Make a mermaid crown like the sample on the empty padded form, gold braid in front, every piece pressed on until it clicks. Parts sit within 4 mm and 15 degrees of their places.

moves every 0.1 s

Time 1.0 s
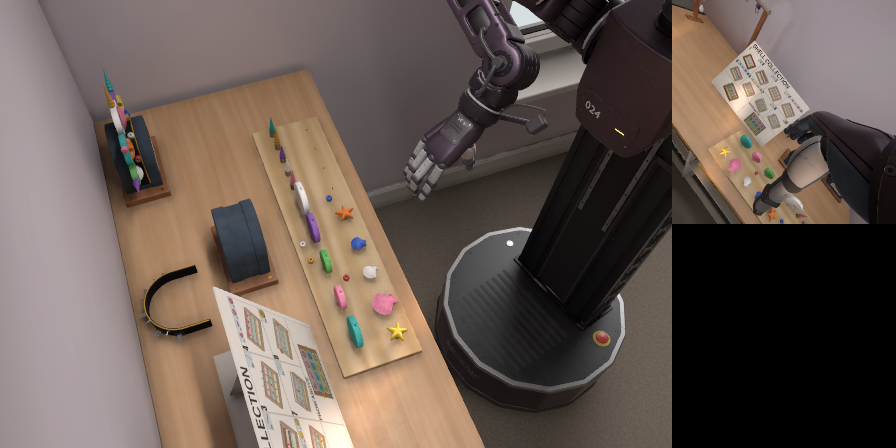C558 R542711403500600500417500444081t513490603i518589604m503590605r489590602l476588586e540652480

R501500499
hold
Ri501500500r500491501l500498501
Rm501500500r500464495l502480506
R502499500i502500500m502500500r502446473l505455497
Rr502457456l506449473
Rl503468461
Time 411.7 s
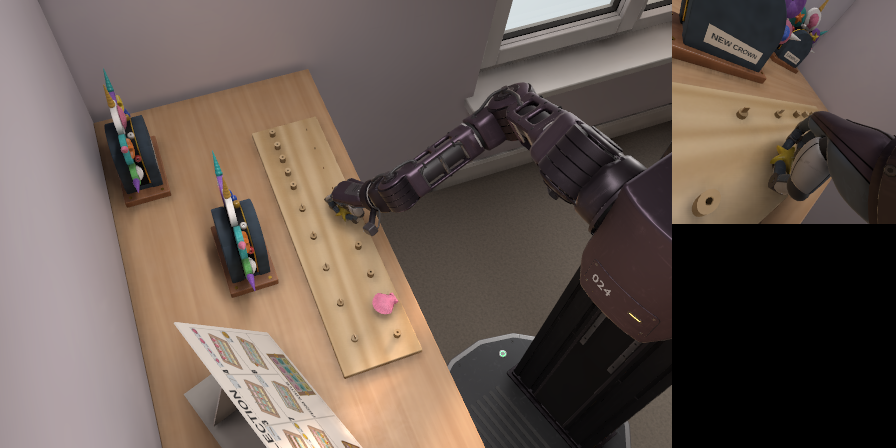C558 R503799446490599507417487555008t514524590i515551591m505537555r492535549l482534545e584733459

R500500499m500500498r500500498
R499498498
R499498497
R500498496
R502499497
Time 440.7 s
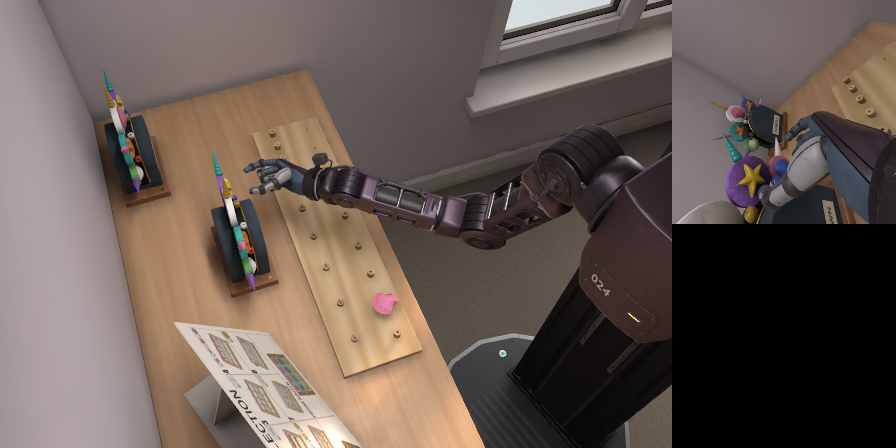C558 R459768446405502469472532590042t513502601i513575600m505537562r492534555l482533549e570763416

R518502494512487508500t500504495i500497495
R519503490512487508500t500502499i500498499
R519503488512487508500t500506499i500494499m500500498r500500499l501500499
R518503486511487508500t500501499i500499500m500500501r500500501l501500501
R518504485511486508500t500504499i500497500m500500499r500500499l501500500
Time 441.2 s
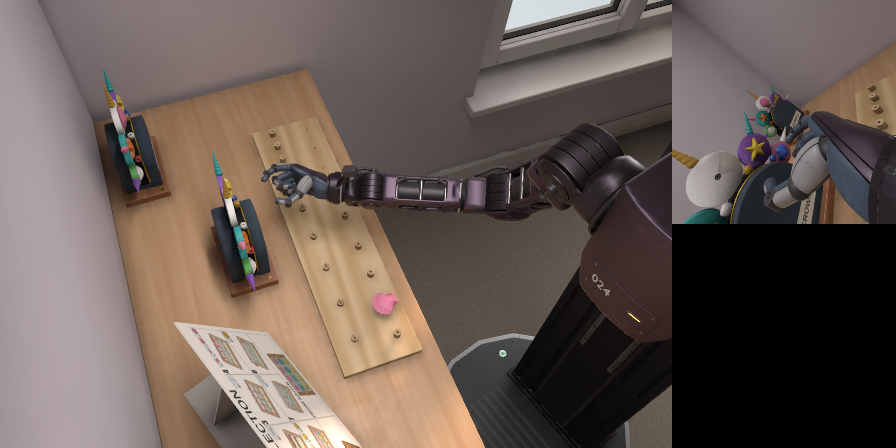C558 R469769440415497448448507585036t513506598i513572598m505537562r492534555l482533550e582759429

R518504485512486508500t500505499i500496500m500500497r500500497l500500498
R518504484512487508500m500500497r500500497l500500498
R517503483512487508500t500496498i500504499m500500502r500500501l500500501
R517503482512486508500r500500502
R517504482511486507500
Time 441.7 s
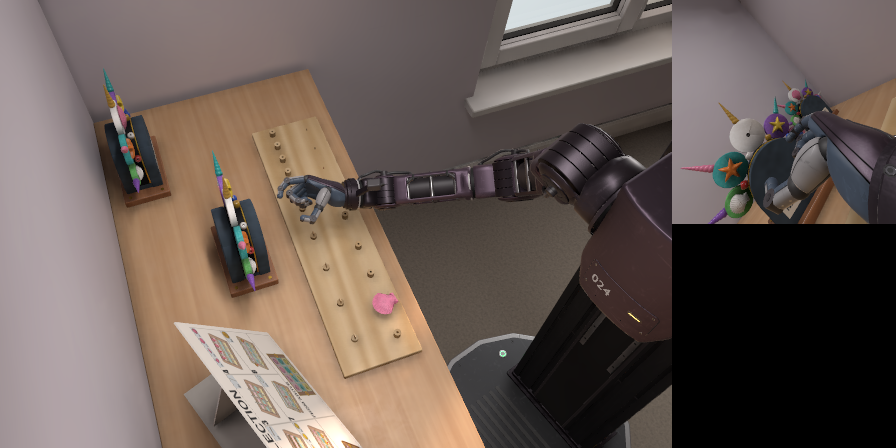C558 R479772431431500428429481568037t513506596i513573597m505537562r492534555l482533550e586755437

R516504482511487507500t500498500r500500501
R516504482512487508500
R516504482512486508500e497496505
R516504482511486507500
R516504482511486507500
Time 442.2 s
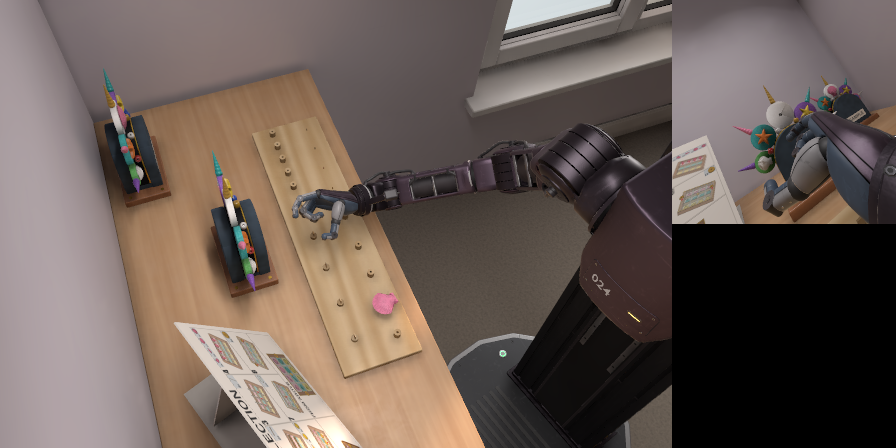C558 R488774421450508414420459543038t513505596i513574597m505537563r492534555l482533550e586753440

R515503482511486508500
R514503483512486508500
R514503483512486507500
R514503483511486507500
R514504483511486507500
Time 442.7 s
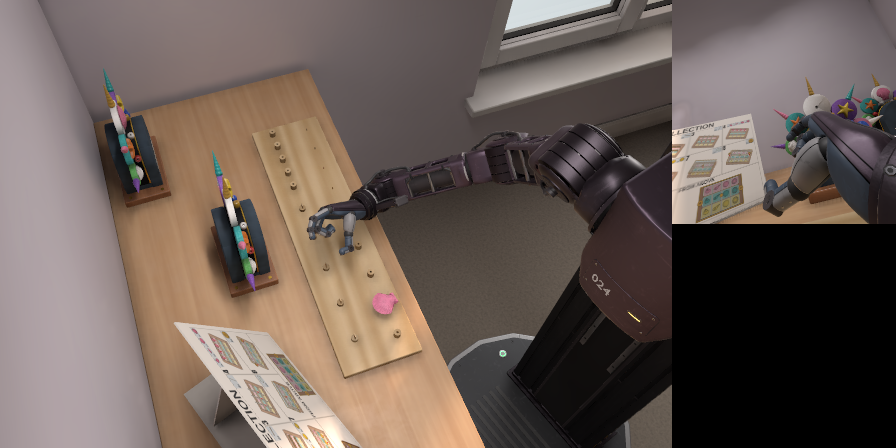C558 R496777412471521407420442512038t513505596i513574597m505537563r492534555l482533550e583750444

R513503483511486507500
R513503484511486508500
R513503484511486508500
R513503484511486507500
R513503485511486507500
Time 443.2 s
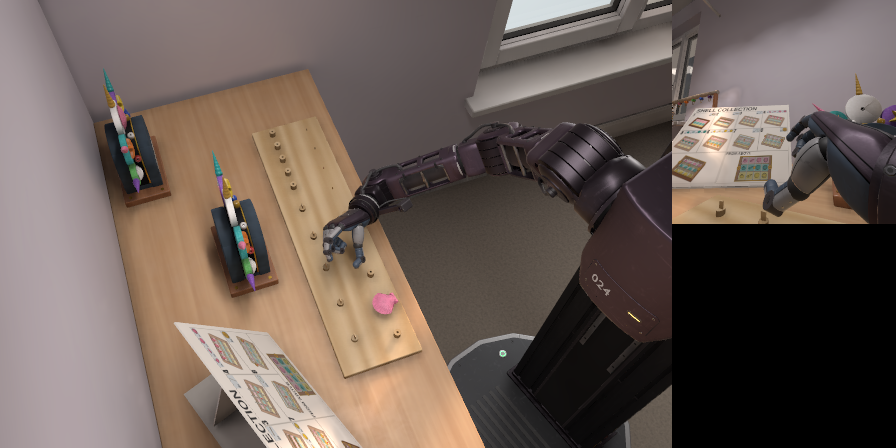C558 R503779405489536407428433483038t513505596i513574597m505537563r492534555l482533550e579746447

R511503487511487507500
R507501491507492505500
R502500496
hold
hold
R504501494505494502500
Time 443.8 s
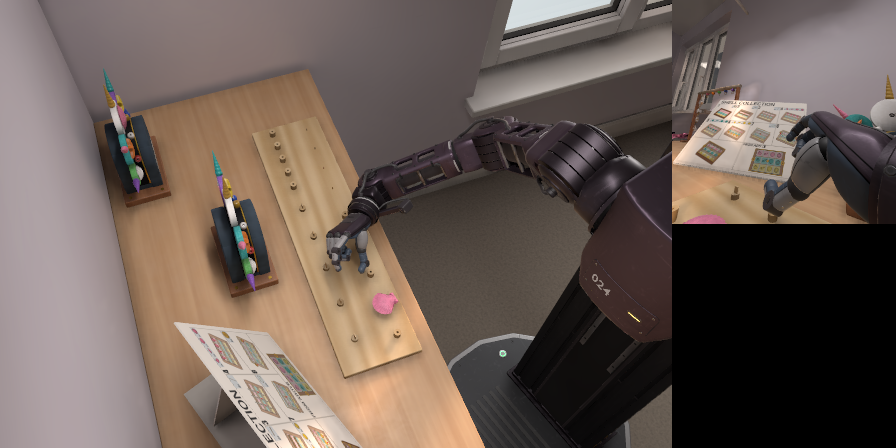C558 R507780401497545411436430467038t513505596i513574597m505537563r492534555l482533550e577744449

R509502489509488506500
R511502487511486507500
R511503488511486507500e492494504
R510503489511486508500e491494503
R510502489510486508500
